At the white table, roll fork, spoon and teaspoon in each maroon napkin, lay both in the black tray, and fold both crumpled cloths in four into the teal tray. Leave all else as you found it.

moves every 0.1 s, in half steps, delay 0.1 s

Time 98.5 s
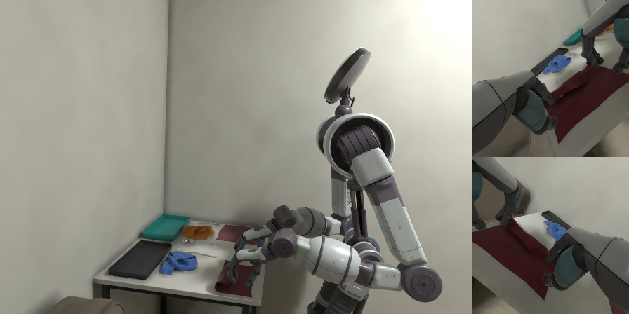C508 R522661590479598499402479497030t522533653i530584655m506584655e651638658 L515660542480598507592521467030t521467653i530417655m506417654e658627497

R504502499502486496500t500499500i500501500m500501500 L504502499496516495500t501501500i500499500m500499500e479494457
R506502498502478493500 L505502496495522494500
R507504499503474492500 L506504498495526491500t500502500i500498500m500498500
R506502500502472490500t500499500m500501500 L507502499495528491500
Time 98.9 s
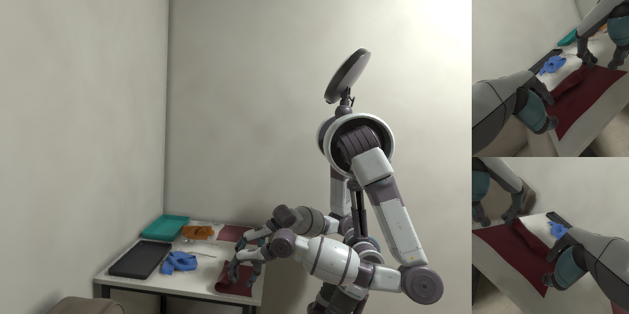C508 R523661590483598498403483486032t521532653i530584655m506584655e646638666 L516660542484599506588517455032t522468653i530416655m506416654e652624486

R507504499504470489500t500499500i500501500 L510506499495530491500t500502500
R507504499504470489500t500498500m500501500 L510504499495530491500
R507502499502472490500 L509504498495528491500
R504502499499482493500t500499500 L504502499498518494500
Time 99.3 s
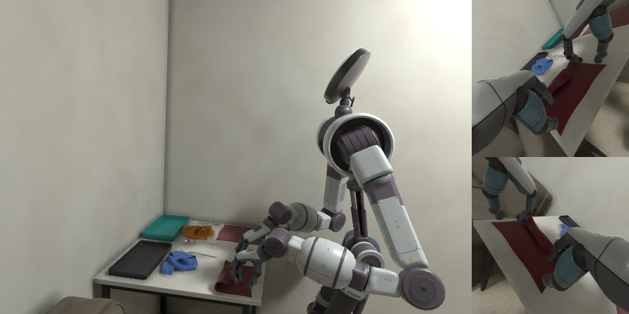C508 R525662590490599499407490466034t521531653i530585655m506585655e637636677 L519661542491600504577510437035t521470653i530415655m506415654e642619470

hold
hold
hold
R503500500502490496500t500499500i500501500m500501500 L503502497497512497500t500501500i500499500m500499500
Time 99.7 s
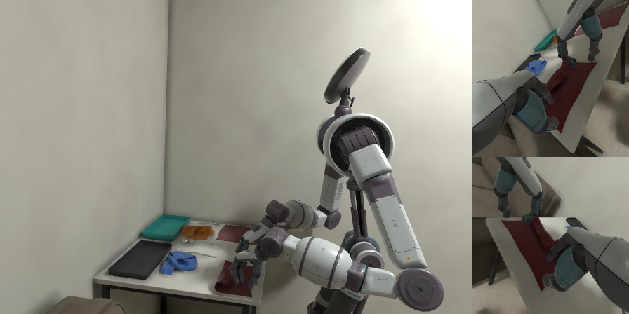C508 R526662590492600498408492461034t521530653i530585655m506585655e636635678 L519662542493600504574508433035t521470653i530415655m506415654e641618468

R504502499503478492500 L506504498495524494500i500498500m500498500
R504504499503472492500 L504504499494528492500
R506506498502474490500t500499500m500501500 L506504500496526493500m500499500
R507504499502480493500 L507502499498520494500e465486475
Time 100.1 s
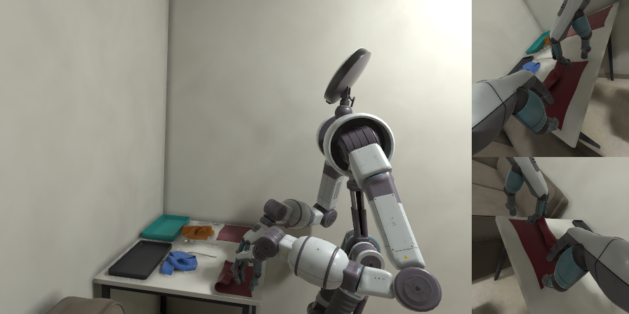C508 R527663589496600499415497447036t521530653i530586655m506586655e628633685 L520662541497600501563503422037t521470653i530413655m506413654e631614459

R506500500500486494500 L507502499496514495500
R503500500500492497500 L504500499497508497500
R500500500 L500498500
hold
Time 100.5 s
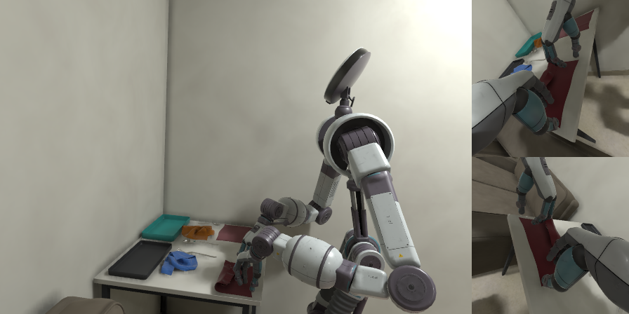C508 R528663589500600500420500440037t521529653i530586655m506587655e625632687 L522662541500600499555500417038t521470653i530413655m506413654e628613456

hold
R499510498 L500512503
R496520495 L497522505
R497528497 L498528504
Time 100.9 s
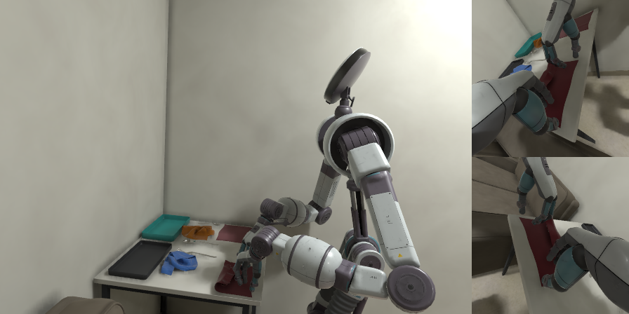C508 R528664589500600500420500440037t521529653i530586655m506587655e625632687 L521664542500600500556500417038t521470653i530413655m506413654e628613457

R497526500 L498526501
R500516500
L500504500
Ri499501500 L502502499
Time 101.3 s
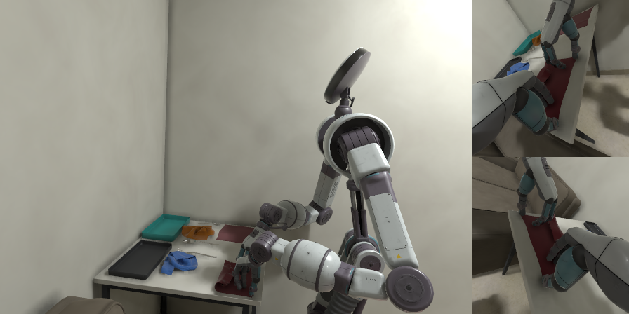C508 R527668589500600500420500440037t521529653i530586655m506587655e626632686 L521668542500600500556500417037t521470653i530413654m506413654e628614458

hold
hold
Ri500501500 L500504500
hold
L500506500
Lt500501501i501500500
Rt501499500
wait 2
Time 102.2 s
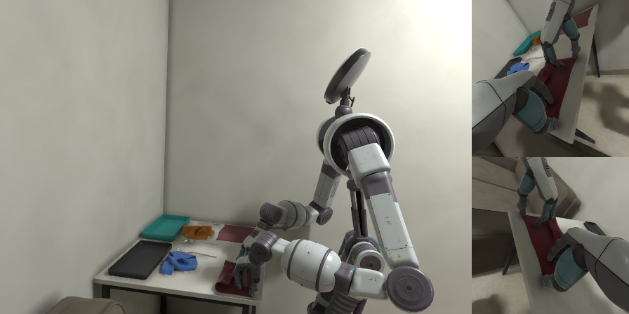C508 R527668589500600500420500440037t521529653i530587655m506586655e626632686 L521668542500600499556499417037t521470653i530413654m506413654e628614458

hold
Rt501501500i500499500m500498500 Lt500499500i500501500m500501500
Rt500503500i500498500 Lt500497499
Rt501507499i500495499m500497499 Lt501493499i499503500m500502500
Rt501510498i500493499m500497499 Lt501491498i499505499m500502499
Ri500495499
Rt500503500i500498500 Lm500502500
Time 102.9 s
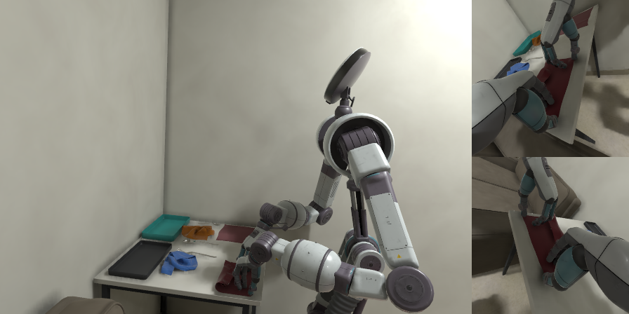C508 R527669589500600500420500440024t522538652i529581654m506583654e626632686 L521668542500600500556500417027t522463652i529416654m506415654e628614458

Rt499499501i500501500 Lt500501500i500501500m500500501
Lt500501500
Rm500499500 L500504497t500497500i500503500m500501500
Ri500499500m500498500 Lt500494499i500505499m500502499
Rt500504499i500496500m500497500 Lt501488497i500508498m500504498
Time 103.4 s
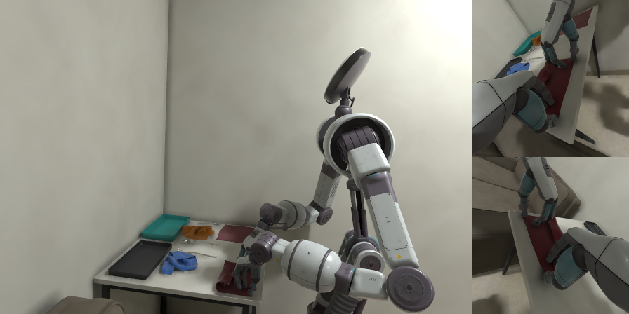C508 R527668589500600500420500440024t522537652i530581654m506583654e626632686 L521668542500600500556500417024t522461652i529418654m506416654e628614458

Rt500507498i500494499m500497499 Lt501489497i500508498m500505499
Rt501512497i500492498m500496499 Li500506499
Rt501511497i500492498m500495499 Lt500496499i500504499m500503500
Rt501509498i500494499 Lt500497500i500503500m500503500
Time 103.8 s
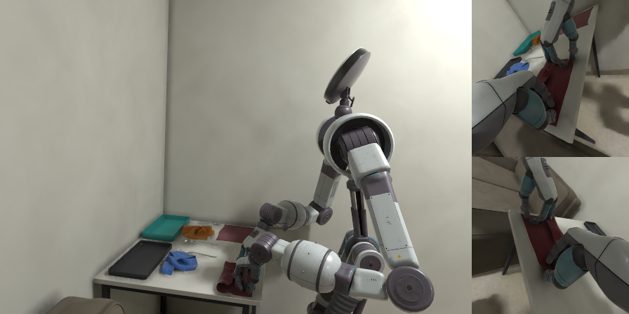C508 R527668589500600500420500440010t522546650i529574652m506579653e626632686 L521669542500600500556500417006t523450649i529426652m506421653e628614458

Ri500496500m500497500 Li500503500
Rt499488504i500506503m500502502 Lt498513505i500494503m500499502
Rt499492503i500505502m500501501 Lt498511504m500497502
Rt499490504i500505502m500501502 Lt499504502i500497501m500500501
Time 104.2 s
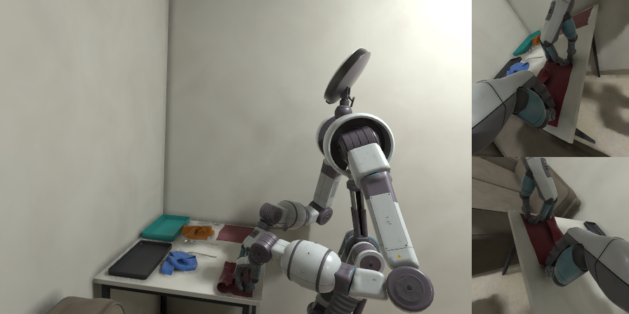C508 R527668589500600500420500440008t522546651i530573654m506576654e626632686 L521668542500600500556500417008t522453651i529427653m506423653e628614458

R500502500t499498501i501500500m500500501 Lt501493498i500504499m500503499
Rt500504499i500496499m500498499 Lt501488496i500508497m500505498
Rt501511497i500492498m500496498 Lt501488496i500508498
Rt501516495i499490497m500495498
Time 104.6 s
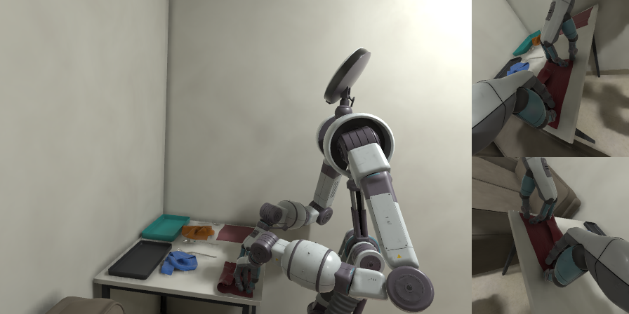C508 R527668589500600500420500440010t522544652i530573654m506576654e626632686 L521669542500600500556500417000t523447650i529430652m506425653e628614458

Rt501513496i500492498m500496499 Lm500502500
Rm500497499 Lt499512504i500493502m500497502
Ri500496499 Lt499511504i500497502m500500502
Rt501504499 Lt499508503i500495502m500497502
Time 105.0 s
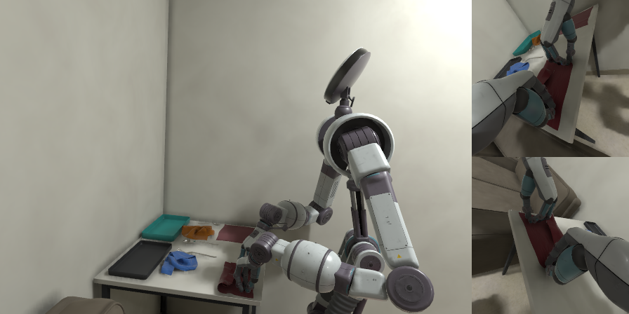C508 R527669589500600500420500440000t522554649i530568653m506571652e626632686 L521668542500600500556500417002t522450651i529429653m506426653e628614458

Rt501503499m500499500 Lt500497499i500502500m500501500
Rt501502500i500496499m500500501 Lt501488497i500507498m500503499
Rt501501500i500497499
Rt501506498i500494498m500499500 Lt501490497i500506498m500503499
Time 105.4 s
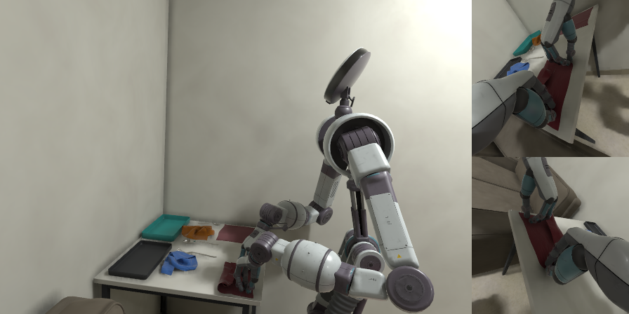C508 R527669589500600500420500440000t522553650i530568653m506570653e626632686 L521668542500600500556500417000t522447650i529431653m506427653e628614458

Rm500498500 Lt501492497i500506498m500503499
Rt501508498i500493498
Rm500498500
Lm500501500
Rt502508497i499492497m501498499 Lt500507503i500498502m500499502
Ri499491497m501498499 Lt500505503i500500502m500501502
hold
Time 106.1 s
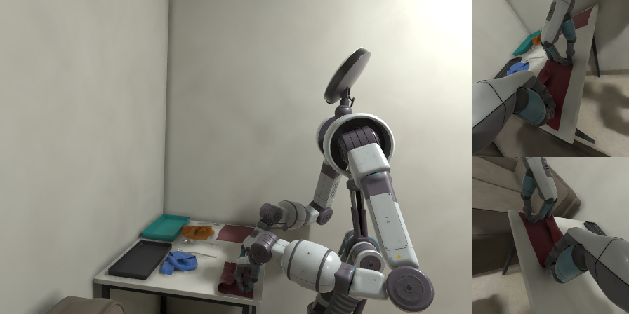C508 R527669589500600500420500440000t521555650i530568653m506568652e626632686 L521668542500600500556500417000t521447651i530431653m506430653e628614458

Rt502508497 Lt500499501i500502501m500504501
Li500504500m500504500
Lt500497500i500505500m500505500
Lt500496500i500506500m500505500
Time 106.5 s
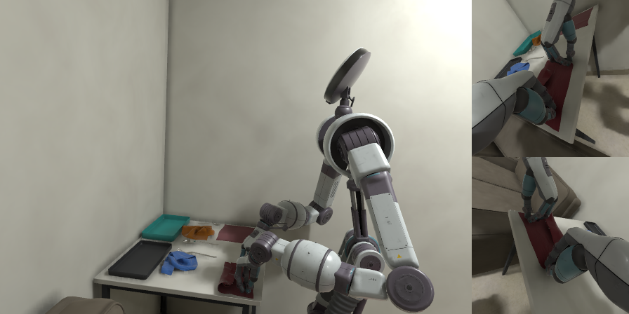C508 R527669589500600500420500440000t521555650i530567654m507567652e626632686 L521668542500600500556500417000t521449653i530433655m506434654e628614458

Li500506499m500505500
Lt501492498i500506498m500502499
Lt502485495i500511496m500504498
Lt502480492i499515494m500506496
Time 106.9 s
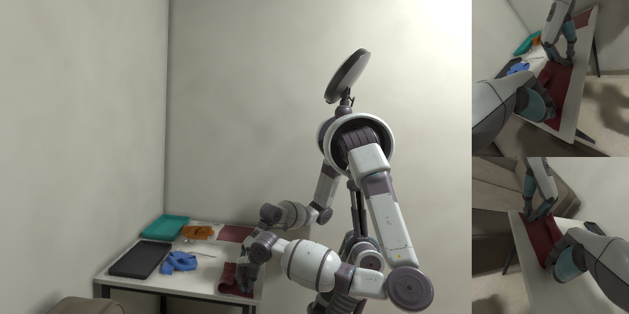C508 R527669589500600500420500440000t521555650i530567654m507567652e626632686 L521668542500600500556500417000t521448654i530435655m506438654e628614458

hold
hold
Lm501504498
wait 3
L499494498
L499486498
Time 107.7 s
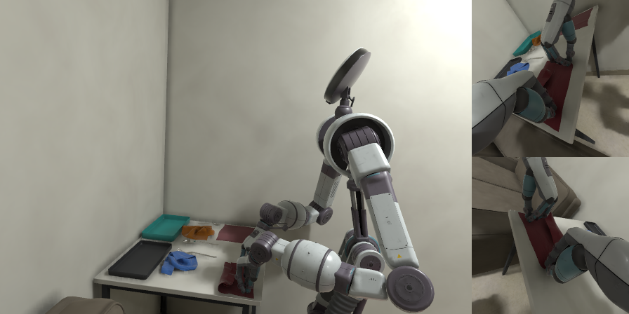C508 R527669589500600500420500440000t521555650i530567654m507567652e626632686 L521668542500600500556500417000t520447653i530435655m506439654e628614458

L499486498501500502500t502488495i500509496m500501498
Lt502495498i500505498m500499500
L501498502501498502500t501505500i500497500m500494501
L500500500501498502500t501503500i500500499m500497501
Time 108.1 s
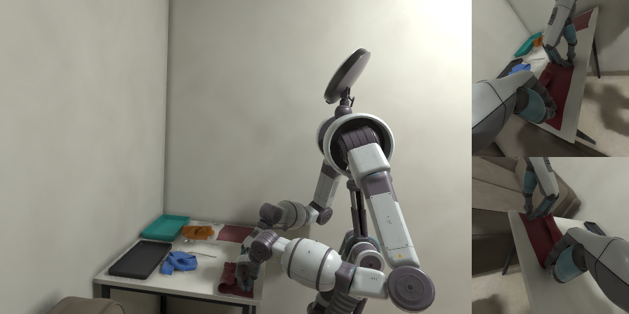C508 R527669589500600500420500440000t521555650i530567654m507567652e626632686 L521666542499600501556501417000t521448653i530434655m506437654e629613457

L500500500501498502500t501505500i500495500m500494500
L502500499503498500500t501502500i500499499m500498500
L502500499504498502500t500504500i500496500m500495500
Lt500502500m500498500
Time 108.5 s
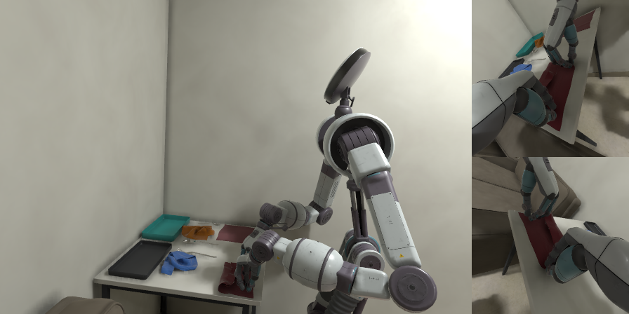C508 R527669589500600500420500440000t521555650i530567654m507567652e626632686 L521666542499600503557503418000t521452653i530432654m506432654e630613457

Lt500505500i500495500m500495500
L500500497501498502500t500502500i500498500m500498500
Lt500505500i500495500m500495500
L502500499501498502500t500502500i500498500m500498500
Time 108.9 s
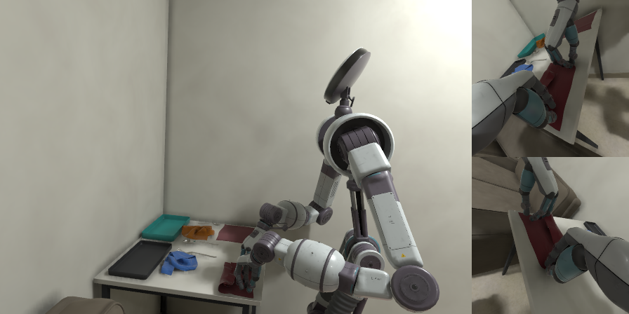C508 R527669589500600500420500440000t521555650i530567654m507567652e626632686 L521666541497600504558504419010t521457653i530427654m506427654e632613457

L500500500501500502500t500505500i500495500m500495500
L500500500501500502500t500507500i500493500m500493500
L499500498501500502500t500510500i500490500m500490500
L500500500t500511500i500489500m500489500
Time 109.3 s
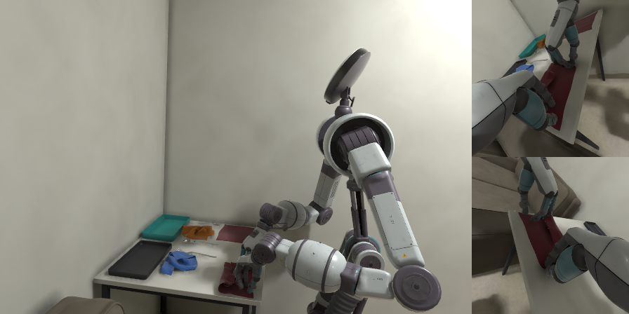C508 R527669589500600500420500440000t521555650i530567654m507567652e626632686 L521666541496600505558506419027t521465653i530418654m506418654e632613457

hold
hold
hold
L500510500
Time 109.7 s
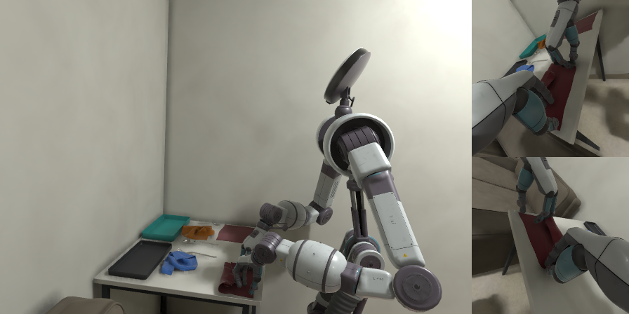C508 R527669589500600500420500440000t521555650i530567654m507567652e626632686 L521666541496600505558506419038t521471653i530412654m506412654e633613457

L500520500e506506510
L502518499
hold
hold
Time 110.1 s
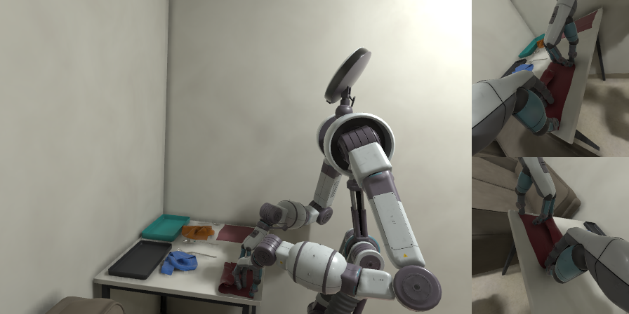C508 R527669589500600500420500440000t521555650i530567654m507567652e626632686 L521668541496600504558505419038t521471653i530412654m506412654e633613458

L500506500t501501501
Lt501502501
hold
Lt501500500i500501500m500501500
Lt501498500m500500501
Lt501494499i500503500m500501500
Lt501489498i500506499m500503499
hold
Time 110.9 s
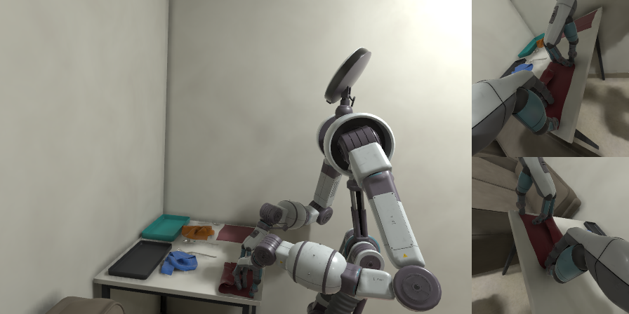C508 R527669589500600500420500440000t521555650i530567654m507567652e626632686 L521668541497600504558505419032t521467652i530415654m506413654e633613458

Lt502487497i500508498m500505498
Lm500504500
Lt500497500i500502500m500502500
Lt499504502i500498501m500500501
